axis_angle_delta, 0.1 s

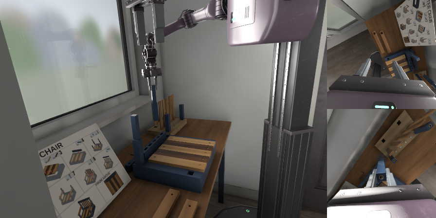R 423 -478 335, 0 0 -100, -99 -16 0, 24. L 503 236 577, 0 0 -100, 43 -90 0, 63. Base. Camera 559 696 546, -15 -95 -29, -98 18 -7

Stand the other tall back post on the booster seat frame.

right position: -0.7 2.9 -0.1; rotation: 0.06 -0.02 1.00 9.0; gripper: 0.0
left position: 0.0 0.0 0.0; rotation: -0.95 0.23 0.22 0.1
base: 0.0 0.0 0.0
